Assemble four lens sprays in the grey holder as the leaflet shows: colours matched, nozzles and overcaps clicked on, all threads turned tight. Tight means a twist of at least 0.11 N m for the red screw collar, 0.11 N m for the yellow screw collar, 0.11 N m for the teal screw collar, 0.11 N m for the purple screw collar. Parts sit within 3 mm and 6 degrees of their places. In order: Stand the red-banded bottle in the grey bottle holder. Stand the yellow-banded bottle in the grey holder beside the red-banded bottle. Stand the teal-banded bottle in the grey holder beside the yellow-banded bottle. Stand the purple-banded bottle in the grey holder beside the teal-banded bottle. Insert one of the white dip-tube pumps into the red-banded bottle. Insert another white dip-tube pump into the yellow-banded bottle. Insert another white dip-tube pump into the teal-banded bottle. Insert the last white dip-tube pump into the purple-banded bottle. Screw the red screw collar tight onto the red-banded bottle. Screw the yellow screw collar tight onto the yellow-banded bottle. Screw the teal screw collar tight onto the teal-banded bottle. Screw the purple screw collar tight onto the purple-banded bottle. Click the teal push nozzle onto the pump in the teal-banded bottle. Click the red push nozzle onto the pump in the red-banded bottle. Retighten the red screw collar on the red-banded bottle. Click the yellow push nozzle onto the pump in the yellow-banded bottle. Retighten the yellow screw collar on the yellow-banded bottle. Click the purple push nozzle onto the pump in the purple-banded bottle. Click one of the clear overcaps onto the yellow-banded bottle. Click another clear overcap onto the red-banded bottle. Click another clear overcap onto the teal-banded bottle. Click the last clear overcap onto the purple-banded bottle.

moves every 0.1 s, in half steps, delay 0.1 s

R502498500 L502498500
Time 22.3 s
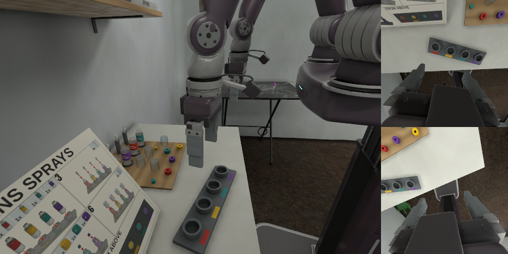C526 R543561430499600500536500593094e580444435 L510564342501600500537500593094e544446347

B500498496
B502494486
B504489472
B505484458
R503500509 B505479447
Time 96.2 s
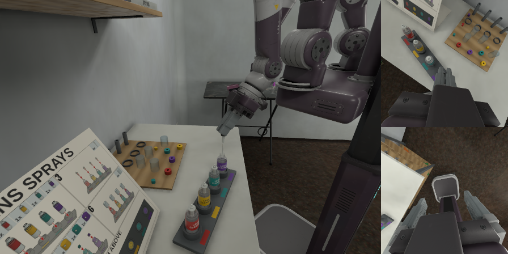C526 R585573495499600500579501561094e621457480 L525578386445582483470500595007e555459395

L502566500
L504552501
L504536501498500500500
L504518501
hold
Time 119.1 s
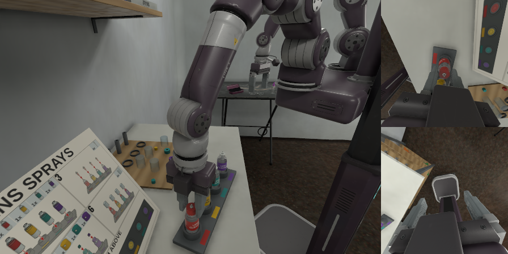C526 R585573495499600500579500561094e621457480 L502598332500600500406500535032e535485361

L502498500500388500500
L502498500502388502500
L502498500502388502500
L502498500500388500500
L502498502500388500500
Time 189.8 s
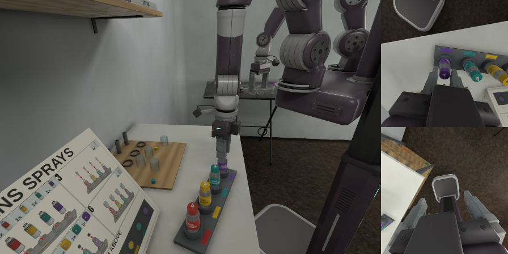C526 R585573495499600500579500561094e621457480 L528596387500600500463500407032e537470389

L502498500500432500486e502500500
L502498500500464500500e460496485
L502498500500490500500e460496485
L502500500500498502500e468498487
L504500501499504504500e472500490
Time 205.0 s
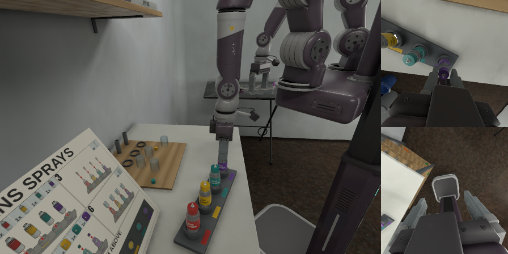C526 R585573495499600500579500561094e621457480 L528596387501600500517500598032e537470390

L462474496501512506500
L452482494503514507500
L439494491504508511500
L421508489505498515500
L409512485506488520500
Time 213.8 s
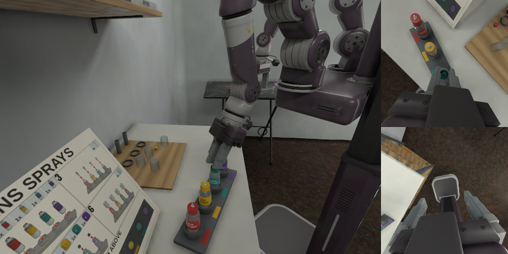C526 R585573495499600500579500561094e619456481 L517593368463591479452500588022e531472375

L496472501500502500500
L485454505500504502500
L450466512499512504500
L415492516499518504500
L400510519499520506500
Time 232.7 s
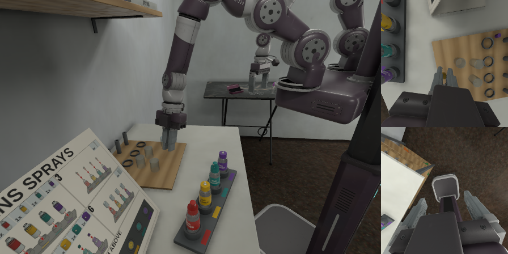C526 R585573495499600500579500561094e620456481 L483595391487597478412499548013e519475405

L558484412498532500500
Re502500500 L555484416498534500500e536480430
L557484416498534500500
L557484416498534500500
L556486420498526498500
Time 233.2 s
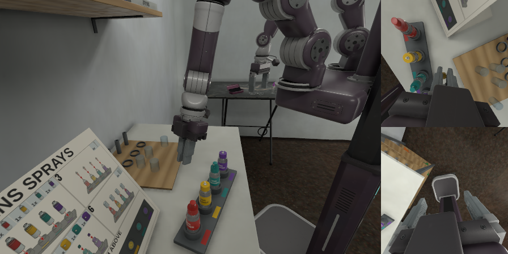C526 R585573495499600500579500561094e620456481 L497590367481596482429499571013e529469385

L552488427498518498500
L541496443500510500500
L529502461500504500500
L516504481
L505506495498500500500
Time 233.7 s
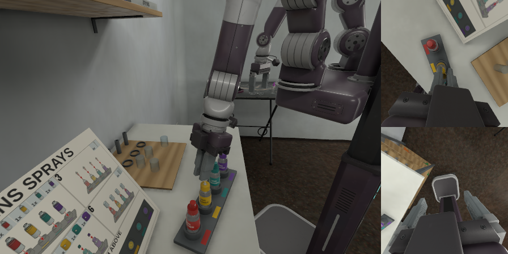C526 R585573495499600500579500561094e620456481 L509589350479597486441499581013e543469374

hold
L502502502
hold
hold
hold
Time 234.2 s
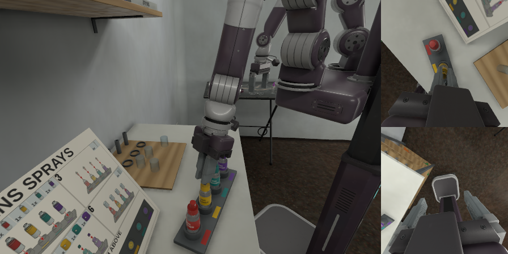C526 R585573495499600500579500561094e620456481 L509590349479597485441500581013e543470374

L502502502
L500506502
L502506500
L502506500
L502508500
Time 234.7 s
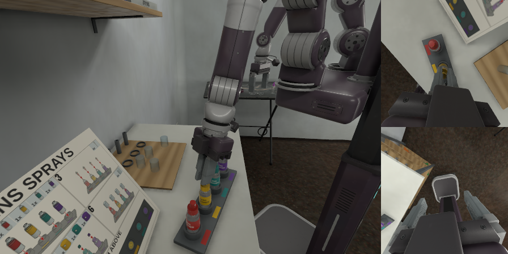C526 R585573495499600500579500561094e620456481 L509591349479597485441500581013e543471374

L502514500
L502520500
L502526500
L502530500
L502528500
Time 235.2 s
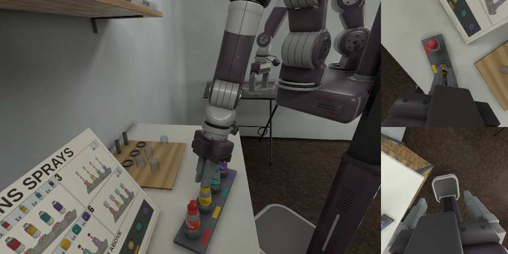C526 R586573496499600500579501561094e619456481 L509593349478596484441500581013e543473374

L503518503
L502506502
L502490502
L502486500
L502486500
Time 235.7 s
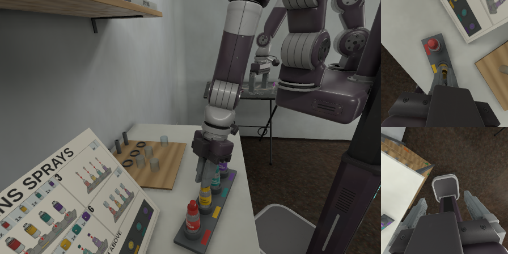C526 R585573495499600500579500561094e620456481 L509593349479597485441500581013e543473374

L503490503
hold
hold
hold
hold
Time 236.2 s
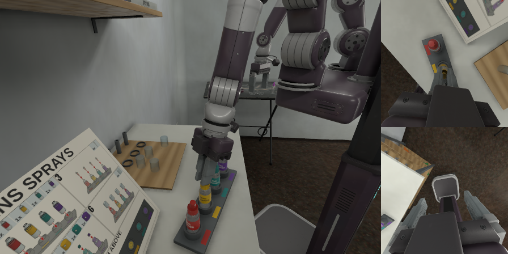C526 R585573495499600500579500561094e620456481 L509591349479597485441500581013e543471374

hold
L504504501
L504510501
L502508500
L502502500500500500520
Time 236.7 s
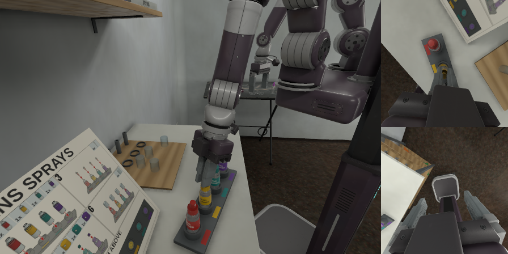C526 R585573495499600500579500561094e620456481 L509593349479597485441500581013e543473374

hold
hold
hold
L502500500500492500500
L506512499500452500500
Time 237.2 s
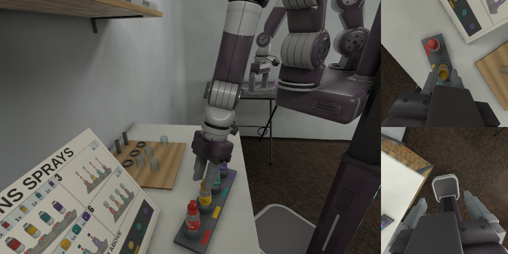C526 R585573495499600500579500561094e620456481 L509593349479597485440500580033e543473374

L508522500500410500500
L511518498500392500500
L511506498500390500500
L508498502500406502500
L507498504500428502483
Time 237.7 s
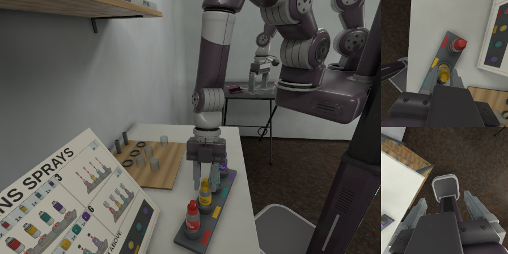C526 R585573495499600500579500561094e620456481 L511597349499597474400501507033e529474373

L504496501500460500500
hold
hold
L502500500500506502500
L500506500500530502490
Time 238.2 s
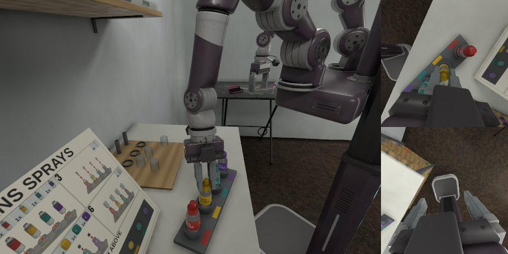C526 R585573495499600500579500561094e620456481 L511597349505597475402500483024e527475374

L498512498500558500500
L497516497500582500500
Re498500500 L496518499500598500500e540520494
L498518502500602498500
L495518503500602498500
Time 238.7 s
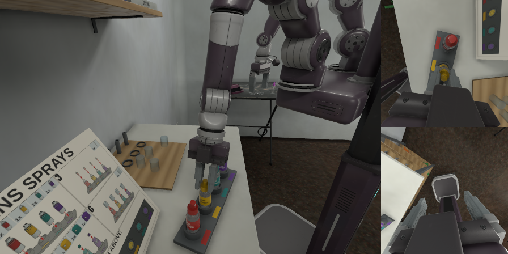C526 R586573496499600500579501561094e619456481 L510598349486596477413499549024e532475372

L497516505501592496500
L501516506499580496500
Re498500500 L501516506498570498500e555544520
L503506505498546500500
L503494503
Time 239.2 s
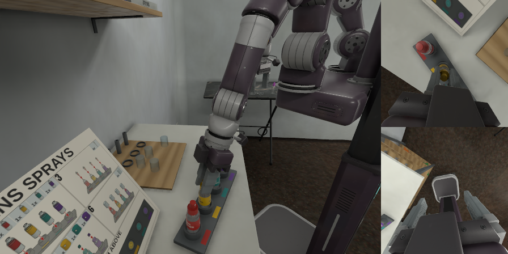C526 R586573495499600500579501561094e619456481 L509598350474596492469499595024e551483377

L504492501
hold
hold
hold
hold
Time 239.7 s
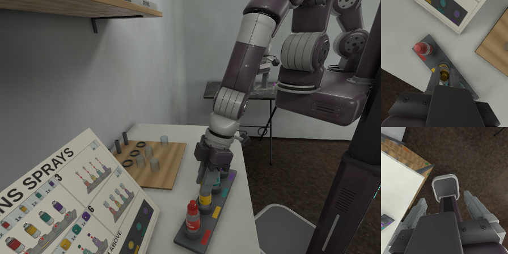C526 R585572495499600500579500561094e619456481 L510597350475596493473500596024e553482378

L500498500500500500510
L500498500500500500509
L502498500
hold
L502496500
L502474500
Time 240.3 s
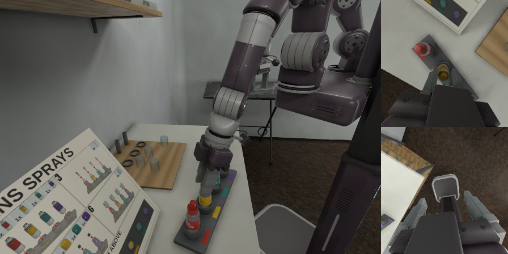C526 R585573495499600500579500561094e619456481 L509597350475597493473500596033e553482378

L497450503500502500500
L473442513500508500500
L444450525500516502500
L420474532499516504500
L408498536499514504500
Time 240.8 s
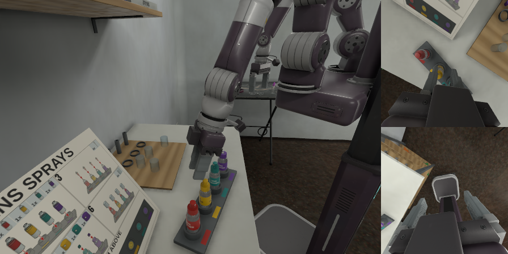C526 R585573495499600500579500561094e619456481 L503586353474596494479500598033e552475380

L404508537501506506500
L404510539500496508500
L406512539498490508500
L406512537498488508489
L404510537500492510500
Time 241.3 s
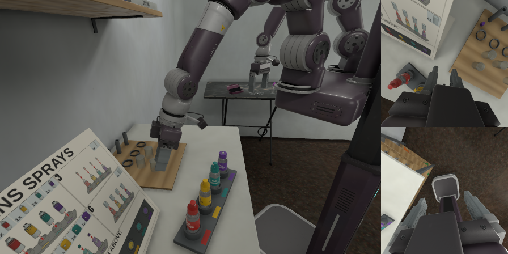C526 R585573495499600500579500561094e619456481 L477588363470595493480501598033e537481384

L406510537500498510500
L413510534500512508500
L419510534498528508500
L428508531498534508500
L434508529500536508500
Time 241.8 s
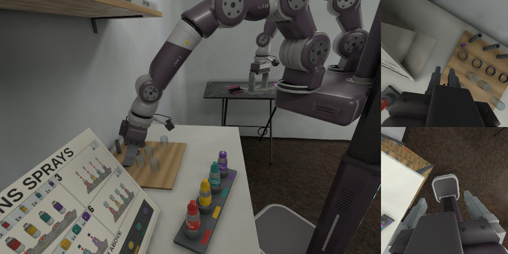C526 R585573495499600500579500561094e619456481 L452592372464593495487500599022e524492389

L434506529501536506500
L434508529501536506500
L433512528501534506500
L432516530501532504500
L445520525501524504500
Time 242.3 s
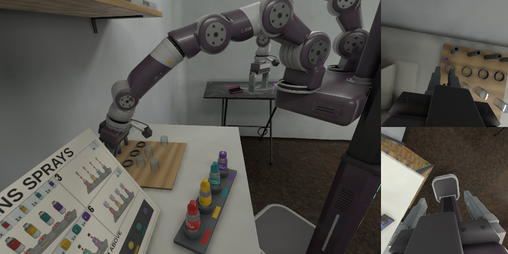C526 R585573495499600500579500561094e619456481 L433595381461592508520500598022e515507389

L464524515501514504500
L484514507501506504500
L498504502
hold
hold
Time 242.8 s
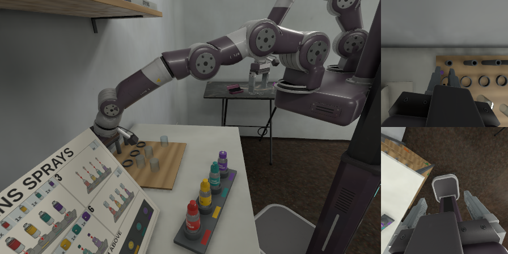C526 R585573495499600500579500561094e619456481 L424599385460591513532500595022e511521390

hold
hold
Re491496502 L504520499
L505544497
L503556497
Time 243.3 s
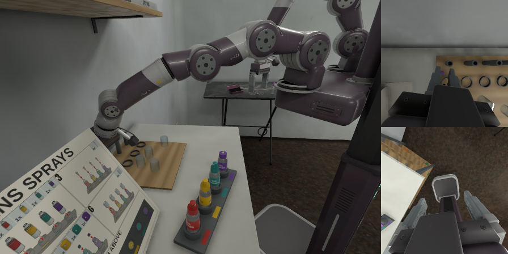C526 R585573495499600500579500561094e619455481 L424601385460591513531500595022e511523390

Re498502500 L505558497e500560498
Re496500499 L505544497e500548498
Re496500499 L504528499e502540500
L504512501e502524500
Re498502498 L504504501e500510500
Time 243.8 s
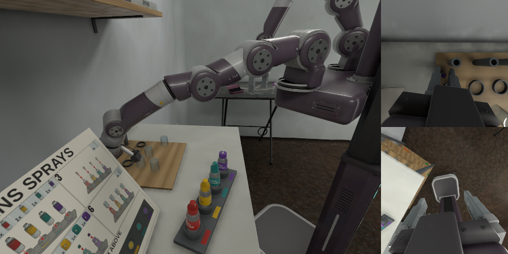C526 R585573495499600500579500561094e618455482 L424615384460591513531500595022e511537389

hold
hold
hold
L504496499500500500485
hold
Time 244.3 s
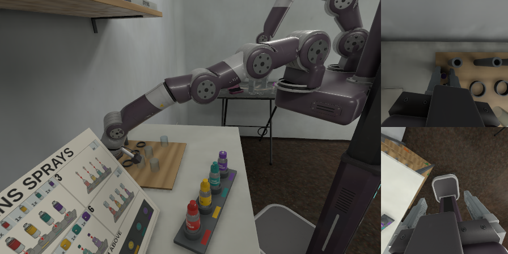C526 R585573495499600500579500561094e618455481 L424616384460591513531500595019e511538389

hold
hold
L504496501
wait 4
L506496499
hold
L506496501
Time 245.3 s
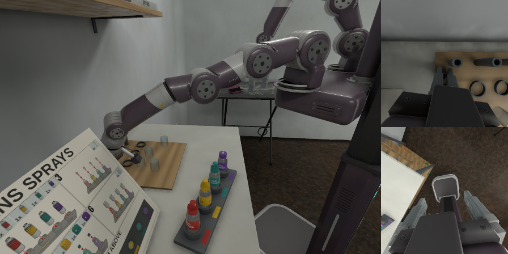C526 R585573495499600500579500561094e618455482 L424616384460591513531500595013e511538389

hold
hold
Re498500500 L515474499500496500500e488430497
Re500500500 L529454500500494500500e488376497
L559448500500486500500
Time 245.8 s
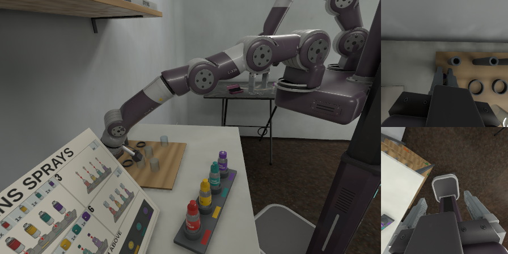C526 R585573495499600500579500561094e618455482 L426612384459590513530500596013e510531389

L584458502500478498500
L596464502500472498500
L598472503500468498500
L598478501500466498500
L600482501500466498500
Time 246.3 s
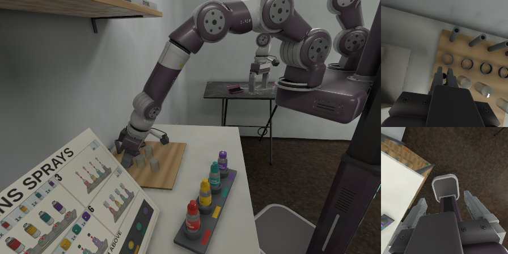C526 R585573495500600500579500561094e618455482 L448603384457590502506500600013e515498391

L602480501500468498500
L604478502500474498500
L604480504500482498500
L604480504500490498500
L604480504500494498500
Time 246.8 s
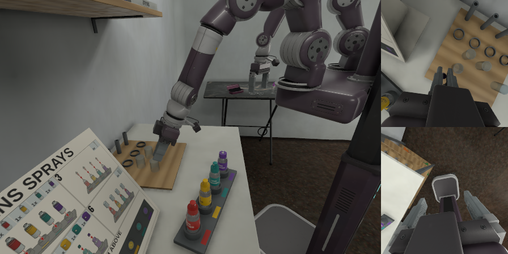C526 R585573495500600500579500561094e618455482 L476597384458590492482500598013e535487396

L597482505500496498500
L573486503502496498500
L547490502
L535492501500498498500
L532492503500498500500
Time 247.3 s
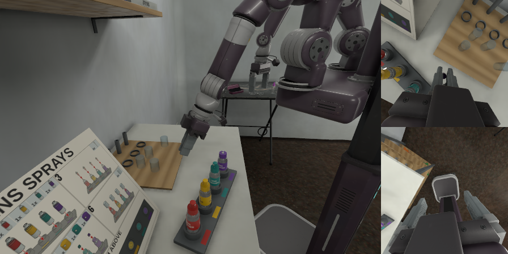C526 R585573495499600500579500561094e618455481 L496593385459591491479500598013e555482398

L534492503500498500500e523480507
Re504502499 L544490503e507472497
Re504500501 L571484503502496502500e499452494
Re502500500 L591482505502492500500e502444492
L591484503500492500500
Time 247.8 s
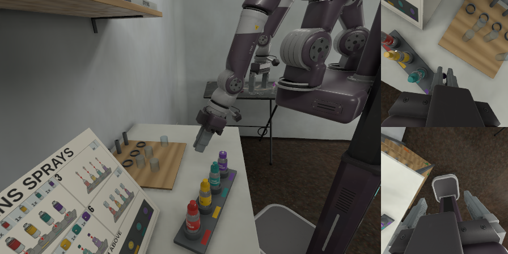C526 R585573495499600500579500561094e619455481 L510590386459590490476500597013e559475398

L580488501500492500500
Re502500500 L559494500500494498500e495480493
Re504500501 L539500500498496498500e486490491
Re504500501 L519504498e483500492
Re504500501 L505506497e483504494
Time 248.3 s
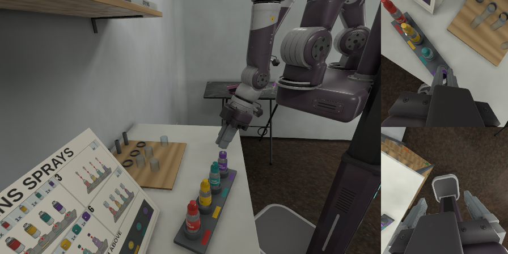C526 R585573495499600500579500561094e619456481 L526588386460591488470500596013e560467397

Re504500501 L500504498e485504495
Re504500501 L502502500e489502496
hold
hold
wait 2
L500498500
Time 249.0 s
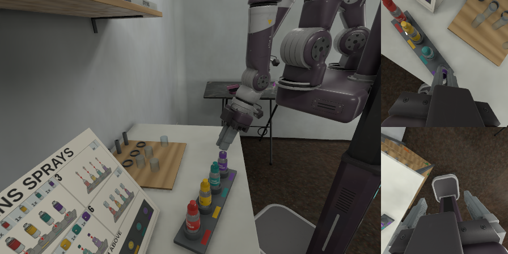C526 R585573495499600500579500561094e620456481 L526589386460591487470500595013e557468396

L498500500
hold
hold
L502500500
L500502500e491504496
L500504498e483504492
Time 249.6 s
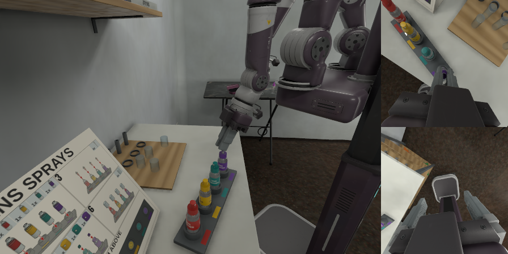C526 R585573495499600500579500561094e620456481 L526590386460591487470500595013e556468396

Re500498502 L502506498e481506492
L502508500e483508494
Re502500500 L504510501e483510494
L504514501e479514491
L504522501e477522491
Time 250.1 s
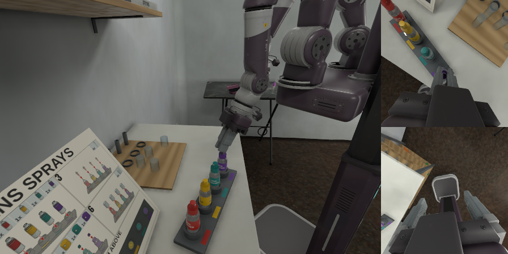C526 R585573495499600500579500561094e619456481 L525591386460591487470500595013e552469394

L504528501e477528493
L504530501e479528493
L504524501
L504522501
L502508500
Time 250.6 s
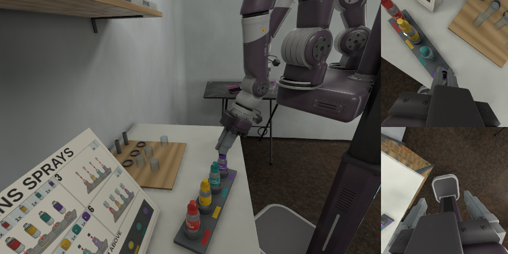C526 R586573495499600500579501561094e620456481 L526593386458590487470500595013e549472393

L502494500
L502488500
L502486500
hold
hold
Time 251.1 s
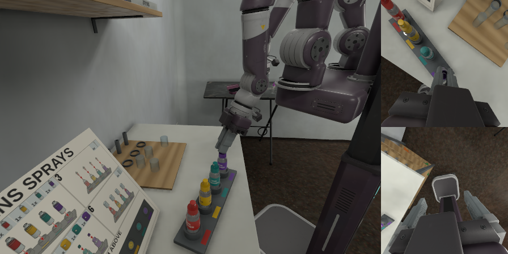C526 R585573495499600500579500561094e620456481 L525591386460591487470500595013e550470394

hold
hold
L502504500
L502508500
L502506500
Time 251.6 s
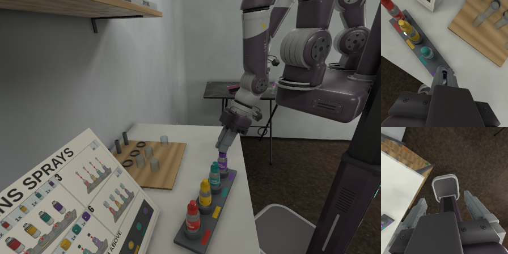C526 R585573495499600500579500561094e620456481 L526592386460591487470500595013e550470393

L502502500500500500510
L502500500500500500508
L500498500
L483488502500504498500
L461480508503508495500
